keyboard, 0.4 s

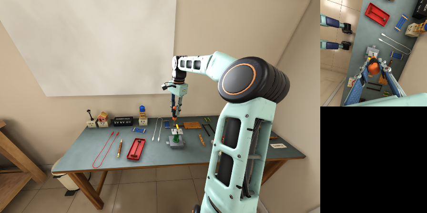R 94 365 563, -2 100 3, -58 -3 82, 32. Base. Camera 666, 0 51 86, 100 0 0

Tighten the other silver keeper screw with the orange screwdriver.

> f2 w1 e49 x32
